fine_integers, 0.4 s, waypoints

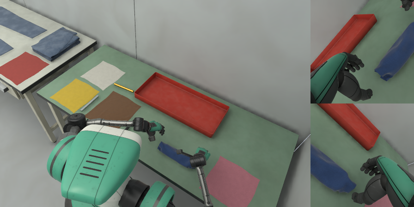R 473 -239 77, 4 -1 -100, 100 4 4, 62, tips 15 8 124, 21 85 126, 4 85 125, -13 86 121, -28 88 110. L 491 35 77, 3 -2 -100, -91 41 -3, 62, tips 15 -8 124, 21 -85 125, 4 -86 125, -12 -86 121, -27 -88 109. Base. Camera -202 -317 1274, 58 31 -76, 49 -87 3
47272,-23899,7665,21472,22435,415,6189,1529,816,12417,2082,8507,12566,412,8502,12502,-1257,8568,12128,-2762,8826,10953,49089,3509,7665,-17011,26277,-460,6235,1492,-807,12429,2117,-8529,12524,391,-8555,12500,-1230,-8587,12137,-2749,-8806,10917,0,0,0

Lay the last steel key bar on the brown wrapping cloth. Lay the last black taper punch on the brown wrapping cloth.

48057,-24243,9220,21259,23047,35,6220,1530,872,12430,2042,8570,12558,441,8541,12472,-1253,8573,12123,-2749,8829,10966,49690,5582,8063,-15735,27289,-223,6248,1501,-789,12440,2130,-8574,12516,360,-8591,12564,-1260,-8538,12184,-2741,-8818,10913,-1,0,0
